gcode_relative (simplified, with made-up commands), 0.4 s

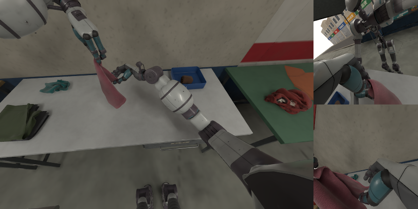R 683 194 1057, -18 91 -37, 98 20 0, 45, tips 22 26 153, 30 91 155, 6 91 154. L 624 208 1225, -8 -7 -99, 72 69 -11, 0, tips 21 -48 153, 31 -66 156, 7 -56 151. Base. Head -6 54. Camera 157 -7 1485, 58 -6 -81, -10 -100 0

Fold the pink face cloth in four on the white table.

T1 G91 G1 X-0.7 Y3.2 Z-1.0 A0.0 B0.0 C0.0 S38.2
T1 M100 (thumb) -0.1 5.3 0.0
T1 M100 (index) 0.0 -4.2 -0.5
T1 M100 (middle) 0.0 -4.1 -0.7
